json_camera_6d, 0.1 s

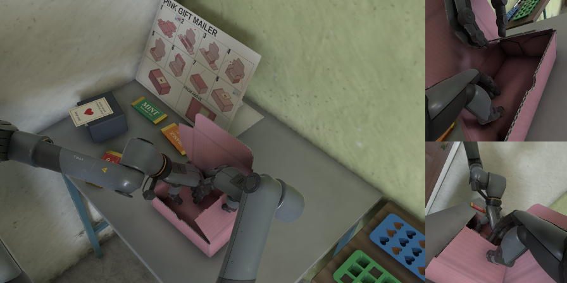R 13 135 1083, -24 43 87, -65 -74 18, 39, tips 17 20 123, 26 76 125, 6 76 124, -15 76 121. L -66 152 1201, 0 66 75, -97 19 -18, 26, tips 16 -25 123, 25 -67 124, 6 -68 124, -15 -70 121. Base. Camera 1024, 0 -66 -75
{"right": {"position": [0.013, 0.135, 1.083], "rotation": [-0.720, 0.522, -0.457, -0.650, -0.738, 0.181], "gripper": 0.039, "thumb": [0.017, 0.020, 0.123], "index": [0.026, 0.076, 0.125], "middle": [0.006, 0.076, 0.124], "ring": [-0.015, 0.076, 0.121]}, "left": {"position": [-0.066, 0.152, 1.201], "rotation": [0.261, 0.725, -0.638, -0.965, 0.193, -0.175], "gripper": 0.026, "thumb": [0.016, -0.025, 0.123], "index": [0.025, -0.067, 0.124], "middle": [0.006, -0.068, 0.124], "ring": [-0.015, -0.070, 0.121]}, "base": [0.000, 0.000, 0.000]}

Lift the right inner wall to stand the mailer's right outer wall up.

{"right": {"position": [0.004, 0.141, 1.108], "rotation": [-0.720, 0.523, -0.455, -0.669, -0.698, 0.256], "gripper": 0.040, "thumb": [0.017, 0.020, 0.123], "index": [0.026, 0.076, 0.125], "middle": [0.006, 0.075, 0.124], "ring": [-0.015, 0.075, 0.121]}, "left": {"position": [-0.071, 0.166, 1.214], "rotation": [0.260, 0.728, -0.634, -0.965, 0.173, -0.197], "gripper": 0.024, "thumb": [0.017, -0.028, 0.123], "index": [0.025, -0.067, 0.125], "middle": [0.006, -0.068, 0.124], "ring": [-0.015, -0.070, 0.121]}, "base": [0.000, 0.000, 0.000]}
